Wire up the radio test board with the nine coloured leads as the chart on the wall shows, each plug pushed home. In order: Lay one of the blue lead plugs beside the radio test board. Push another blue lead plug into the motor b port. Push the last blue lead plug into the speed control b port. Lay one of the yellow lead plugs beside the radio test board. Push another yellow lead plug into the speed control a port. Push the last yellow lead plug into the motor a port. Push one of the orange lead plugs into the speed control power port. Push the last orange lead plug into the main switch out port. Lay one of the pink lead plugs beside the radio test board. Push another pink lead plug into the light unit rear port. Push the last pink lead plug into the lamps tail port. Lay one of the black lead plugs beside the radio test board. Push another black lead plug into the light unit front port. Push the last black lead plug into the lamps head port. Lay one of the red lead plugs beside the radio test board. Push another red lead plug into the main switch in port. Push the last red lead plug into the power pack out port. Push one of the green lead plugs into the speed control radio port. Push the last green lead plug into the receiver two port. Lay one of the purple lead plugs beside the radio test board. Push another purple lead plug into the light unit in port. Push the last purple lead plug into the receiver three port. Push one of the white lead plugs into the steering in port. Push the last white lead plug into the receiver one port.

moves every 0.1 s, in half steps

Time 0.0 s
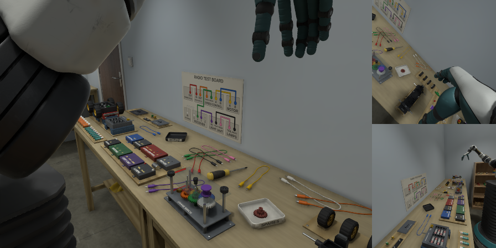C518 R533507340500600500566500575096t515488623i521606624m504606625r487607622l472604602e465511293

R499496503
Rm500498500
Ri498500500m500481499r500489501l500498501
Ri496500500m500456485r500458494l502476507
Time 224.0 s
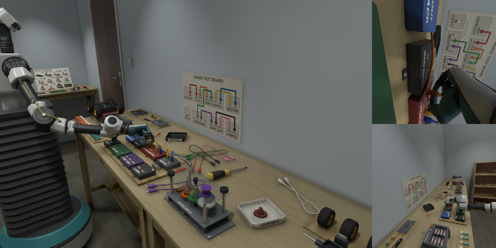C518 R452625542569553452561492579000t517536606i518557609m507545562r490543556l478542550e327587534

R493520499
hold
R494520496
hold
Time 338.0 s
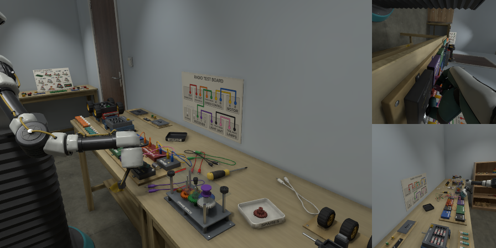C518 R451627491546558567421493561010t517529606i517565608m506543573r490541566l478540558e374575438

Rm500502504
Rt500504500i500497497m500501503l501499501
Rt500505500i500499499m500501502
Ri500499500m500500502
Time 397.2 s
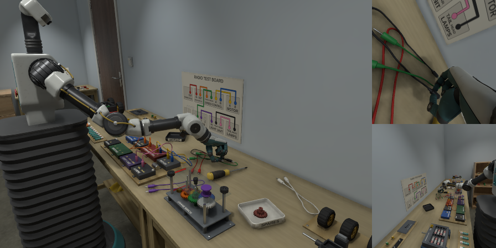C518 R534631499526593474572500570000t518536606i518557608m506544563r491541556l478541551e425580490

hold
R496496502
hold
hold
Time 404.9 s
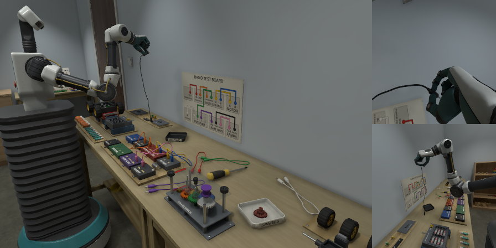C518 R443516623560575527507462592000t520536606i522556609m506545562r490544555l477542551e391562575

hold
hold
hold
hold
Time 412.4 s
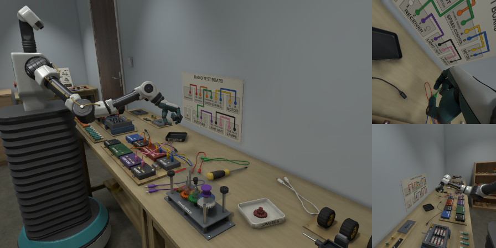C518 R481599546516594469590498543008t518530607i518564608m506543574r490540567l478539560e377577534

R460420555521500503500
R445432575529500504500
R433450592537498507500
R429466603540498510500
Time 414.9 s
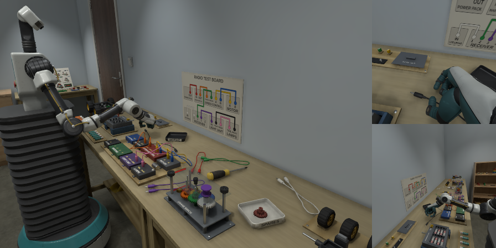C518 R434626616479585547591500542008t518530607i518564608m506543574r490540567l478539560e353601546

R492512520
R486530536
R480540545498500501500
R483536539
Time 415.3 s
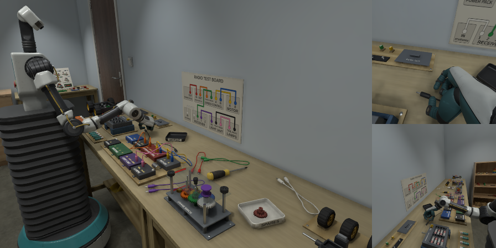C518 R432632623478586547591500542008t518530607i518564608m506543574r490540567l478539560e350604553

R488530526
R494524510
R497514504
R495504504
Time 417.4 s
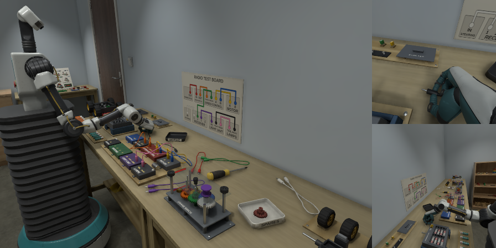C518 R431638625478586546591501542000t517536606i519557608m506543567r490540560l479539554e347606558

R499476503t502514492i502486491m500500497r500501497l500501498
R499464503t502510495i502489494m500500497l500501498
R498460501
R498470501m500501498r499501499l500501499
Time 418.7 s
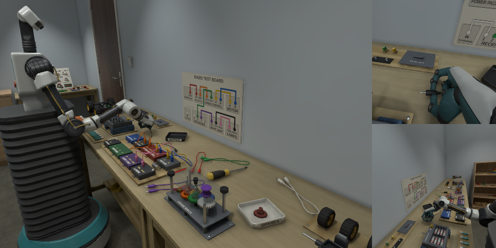C518 R431629626479585548591500541000t517536606i526555607m506545563r490543556l478542551e349605557

R495392498517506490500
R495378498520506491500t504512493i494490493
R495364498521504492500
R495358498521502492500t505514491i496487491
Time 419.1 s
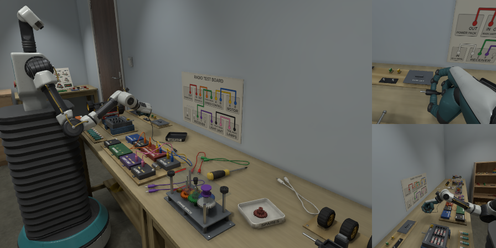C518 R431610626486581557592490537000t517536606i525555607m506545563r490543556l478542551e352602548

R496356500521502492500t505512493i497489493
R496356500522500494500i499490494
R496358500520498495500t503511494i500490495
R497356499519496493500i499489494
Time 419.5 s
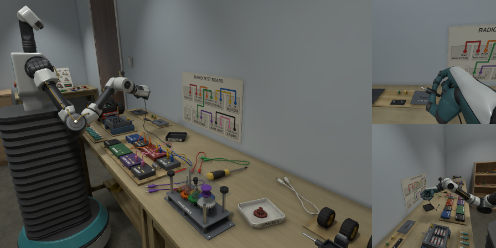C518 R430577625490571569592480534000t520535606i520556608m506545563r490543556l478542551e362594539

R497360499517496494500i500490494
R498356501515496495500i502491495
R496358502512496497500
R496358502510496497500
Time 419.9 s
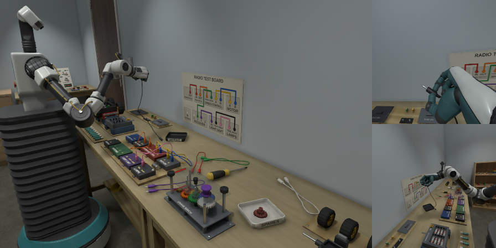C518 R430549625490564576590473534000t521536605i519557608m506545563r490543556l478542551e374581536

R496364502508496498500
R498372501505496497500
R506402499500498491500t500511495i502490494
R516430497494502483500
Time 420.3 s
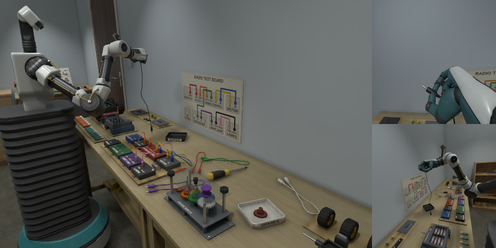C518 R431525625490562578588469535000t521536605i520557608m506545563r490543556l478542551e385571544

R540452492484504466500
R562458486472504451500
R574466482462502445500t500512493i500488492
R575476484456502446500t501515492i501485490
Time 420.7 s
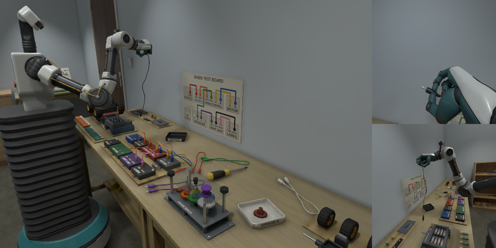C518 R443517622511574567578452540000t520536606i521557608m506545563r490543556l478542551e390566557

R573484485453498449500t501517490i502484489
R571490486452496454500t501519488i503482487
R570492484449494458500t502521486i505480485
R566496486448490461500t502523484i505479483
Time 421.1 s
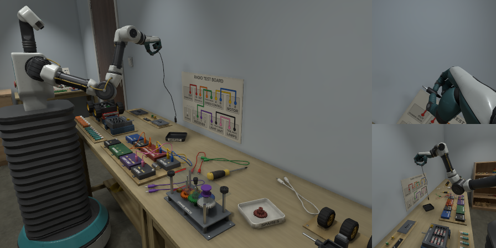C518 R457516618533583544562446557000t520536605i519556608m506545563r490543556l478542551e393558570

R565496487447486463500i505479484
R565496487446484466500
R563496488445482469500
R560496487444480471500
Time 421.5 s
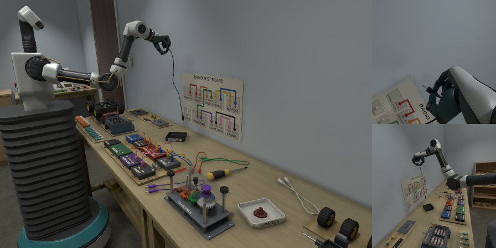C518 R474516614552584515540461583000t520536605i519556608m506545563r490543556l478542551e395548579

R556496487448478474500
R550496489451478477500
R542498491459478480500
R530498492466482485500
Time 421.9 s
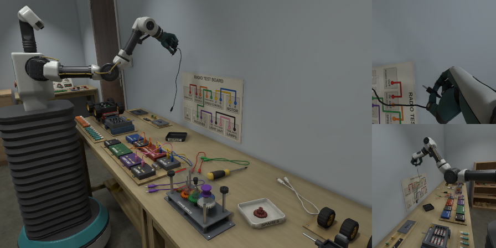C518 R485516611564577496522487597000t520537605i519556608m506545563r490543556l478542551e396535584

R515496495480490492500
Rt500519488i504481486l500500499
Rt500515491i504485490m500501498r500501498
R496496500t499510494i502488493
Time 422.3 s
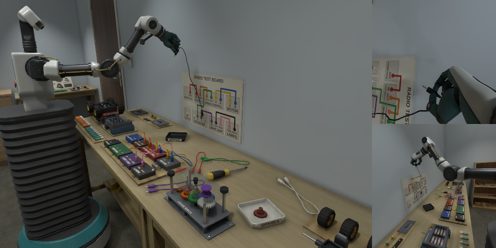C518 R488516610567574493517494598000t520536606i519556608m506546562r490543555l478542550e396532585

Rt499509495i502489494m500500499r500500499
Ri501489493m500499501r500500501
hold
hold
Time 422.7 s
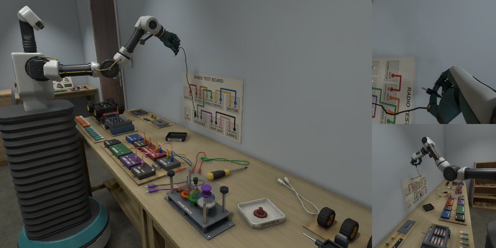C518 R488516610567574493517494598000t518535606i519556608m506545562r490544555l478542550e396532585

R496496500
hold
hold
hold
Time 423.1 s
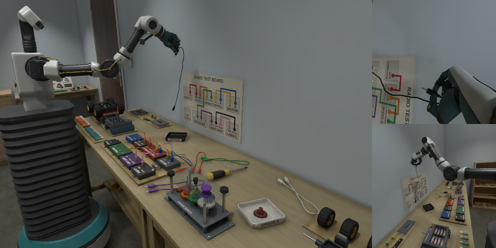C518 R488516610567574493517494598000t518535606i519556608m506545562r490544555l478542550e396532585

hold
hold
B499498500
R496496500 B497494500
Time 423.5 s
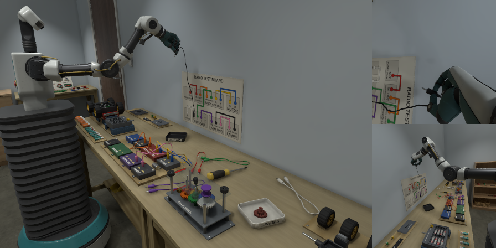C518 R488516610567574493517494598000t518535606i519556608m506545562r490544555l478542550e396532585

B494487500
B491481500
B488476500
B485471500
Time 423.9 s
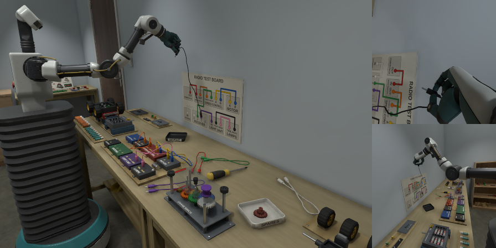C518 R489516602567574493517494598000t518535606i519556608m506545562r490544555l478542550e397532577

B483466500
B481463500
B480461500
B480459500
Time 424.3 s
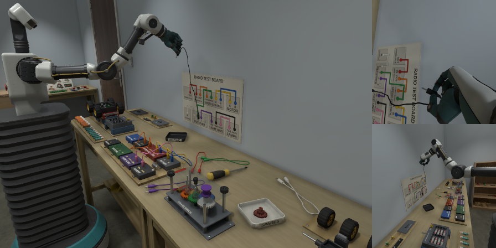C518 R491516587567574493517494598000t518535606i519556608m506545562r490544555l478542550e399532560

B480458500
B479458500
B479459500
B480460499
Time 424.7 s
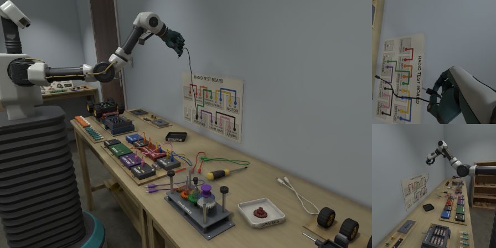C518 R495516566567574493517494598000t518535606i519556608m506545562r490544555l478542550e402532541

B482463499
B484467500
B486471500
B488476500
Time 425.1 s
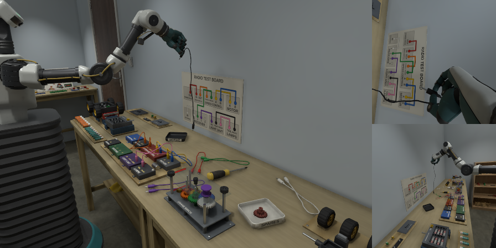C518 R497516549567574493518494598000t518535606i519556608m506545562r490544555l478542550e405532525

B491482500
B494488500
B497494500
hold
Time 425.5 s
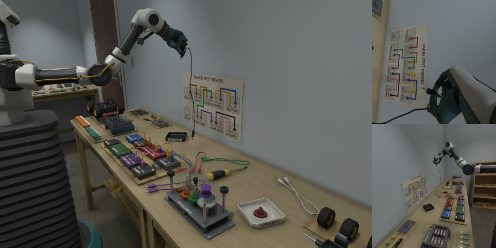C518 R498516543567574493518494598000t518535606i519556608m506545562r490544555l478542550e406532519

hold
hold
hold
hold
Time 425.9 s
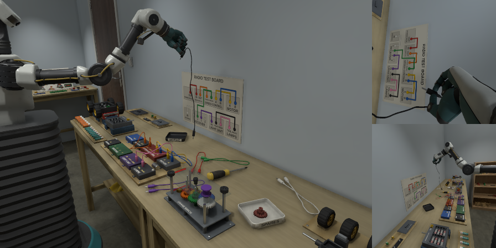C518 R498516544567574493517494598000t518535606i519556608m506545562r490544555l478542550e406532519

hold
R495496503500498500500
R496496520505488496500
R498496538508476489500
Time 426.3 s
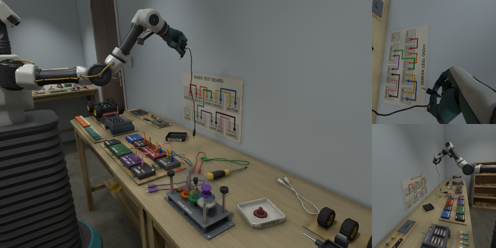C518 R498516544567574495515493599000t518535606i519556608m506545562r490544555l478542550e406532518

R500498555513466485500
R502500568517460481500
R502500574523460478500t500512493i502488492m500500501l501500501
R504500578526462476500t500514492i503486491
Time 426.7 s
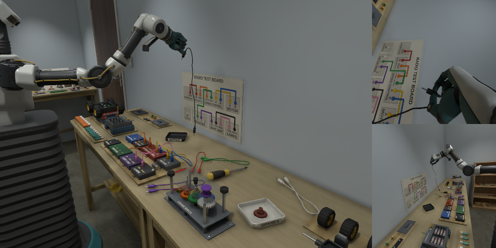C518 R499516558574564521488482598000t518535606i520556608m506545562r490544556l478542550e406535517

R504500573527468478500t501517490i502484488
R502500565526474481500t503519488i502482487
R499500554522482485500t504521486i504480485
R498498543519488489500t503517490i503483489m500500499
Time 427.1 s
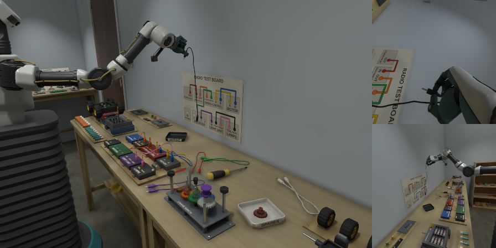C518 R501516572575549545467469589000t517536605i519556607m506545563r490544556l478542551e406536517

R497498526511492495500t502513493i503487492m500501498r500500499l500500499
Rt501510495i502489494m500500499
hold
hold
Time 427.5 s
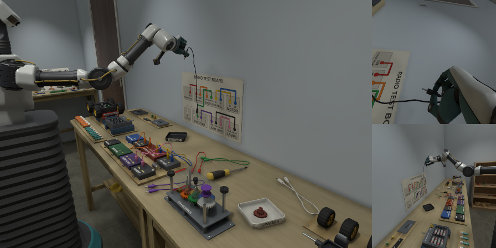C518 R501516576575545549464465586000t516535606i519556608m506545562r490544555l478542550e406536517

hold
hold
hold
hold
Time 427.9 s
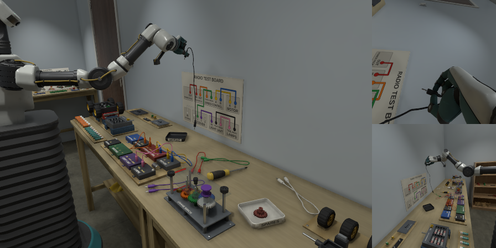C518 R501516576575545549464465586000t516535606i519556608m506545562r490544555l478542550e406536517

hold
hold
hold
hold
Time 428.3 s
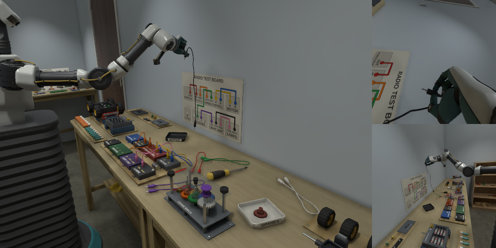C518 R501516576575545549464465586000t516535606i519556608m506545562r490544555l478542550e406536517

hold
R498528501
R503562501
R509598500t502512493i502488492m500500501r500500501l500500501
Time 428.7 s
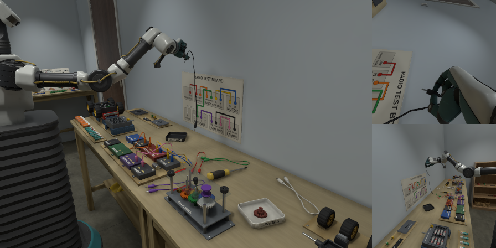C518 R501520576575545549464465586000t516535606i519556608m506545562r490544555l478542550e406540516

R511610499t502511494i502489493
R502620490495502503500
R491618480490506507500i497491494
R476612465482512513500
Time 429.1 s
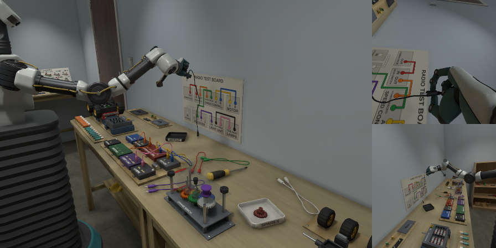C518 R503546574574548547466467588000t515536606i524555607m506545563r490544556l478542551e403553513

R466608452477518517500
R455600444475522521500t504512494i502489494l501500500
R450594437475526521500t503511494i502490494
R448582438476530520500t503513493i503487493
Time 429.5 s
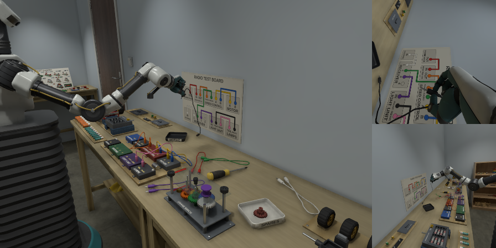C518 R495568562572564527483479596000t517535606i519556607m506545563r490544556l478542551e397571506

R446572439479532517500t503516491i503485491
R439564438481536516500t503518490i504483489
R429566430481540516500t503520488i504481487
R418560426484544512500t504522485i505479484
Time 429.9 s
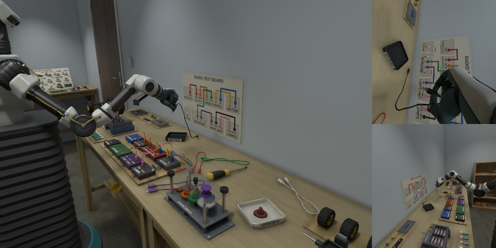C518 R483583548567574500509492599000t517536605i519556608m506545563r490544556l478542551e386586499

R410552423486544509500t504523484
R404538424489544505500
R402528425490540503500t503523485
R405520430494536501500
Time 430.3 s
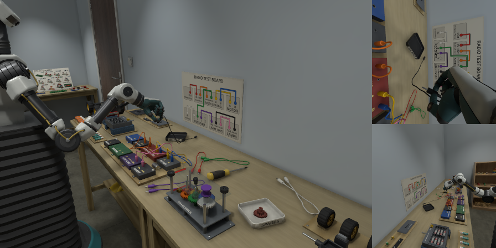C518 R467592533561576478535499594000t518536605i519556607m506545563r490544556l478542551e371598488

R410514437497530499500
R405516437501528497500
R399524433504526494500
R405536435505524493500
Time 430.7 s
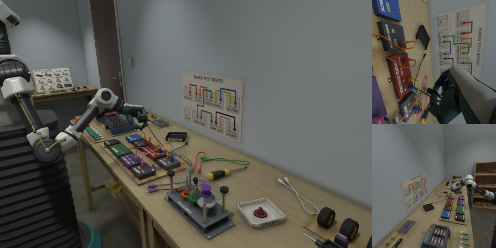C518 R448596519556575465554499584000t518536605i519556608m506545563r490544556l478542551e356602472

R421546447506518495500
R451550468505510497500
R478552486502504499500
R498566496t503521486i505480485
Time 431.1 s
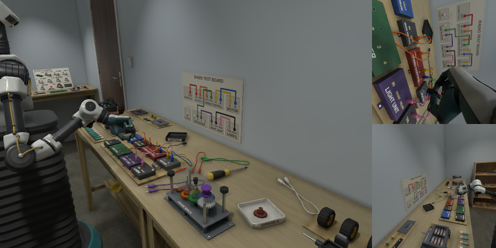C518 R434606509555574462562493578000t518536605i519556608m506545563r490544556l478542551e341601458

R509576500t503517489i504483488m500500499r499500499l500500499
R512556501498500501500t502513493i503487492m500501498r499501498l500501499
R513526498t501510495i502490494r500500499
R519504498t501511494i502488493m500500501
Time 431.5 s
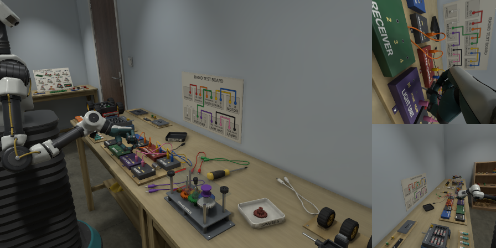C518 R437618509555574462562494578000t518536606i519556608m506546561r490544555l478543550e336603461

R522500496t501510495i502489494m500499501l500499501
hold
R505498502t502511494
hold
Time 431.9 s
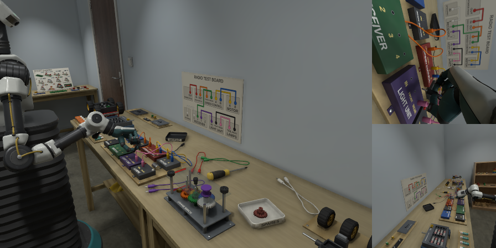C518 R440618508555574462562494578000t517535606i519556608m506545562r490544555l477542550e339602460

hold
R498496501
hold
R500500500497500495500
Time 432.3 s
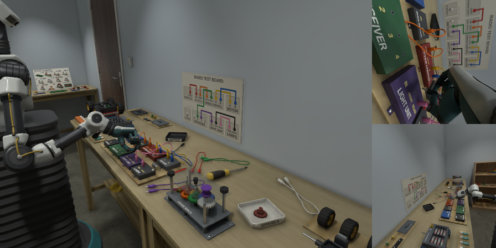C518 R440618508555574462562494578000t517535606i519556608m506545562r490544555l477542551e339602460

R499508498491500486500
R497514495486500480500
R497516493483500477500
R497514495487500482500
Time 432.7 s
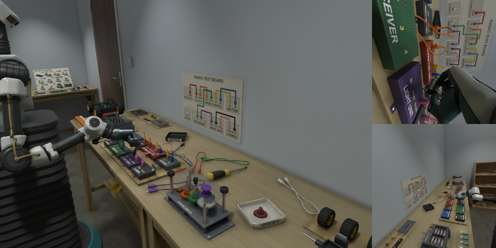C518 R440620506563564456562493578000t517535606i519556608m506545562r490544555l477542551e333605463

R497512499493500490500
R498506501
hold
hold
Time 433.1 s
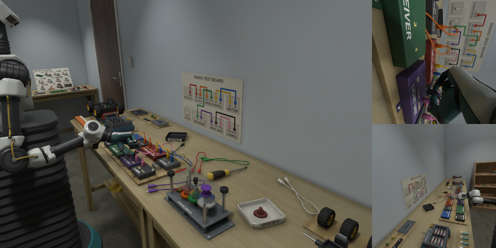C518 R440622506566560454561493579000t517535606i519556608m506545562r490544555l477542551e330605465

hold
hold
hold
R504498503
hold
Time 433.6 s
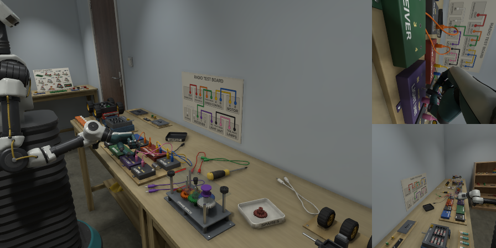C518 R440622506566560454561493579000t517535606i519556608m506545562r490544555l477542551e330605465

hold
hold
hold
R503500501
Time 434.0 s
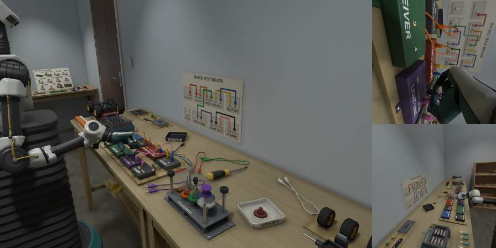C518 R440622506566560454561493579000t517535606i519556608m506545562r490544555l477542551e331605465

R505500502
hold
hold
Rt503513493i503487492m500500501r500500501l501500500
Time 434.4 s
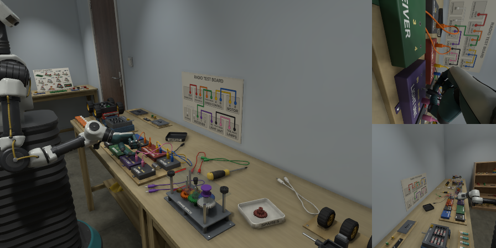C518 R441622506566560454561493579000t517535606i519556608m506545562r490544555l477542551e331605465

Ri503488492
Rt502511495i502490494
R501500502t503513493i503487492
Rt503512494i503488493m500500499r500500499
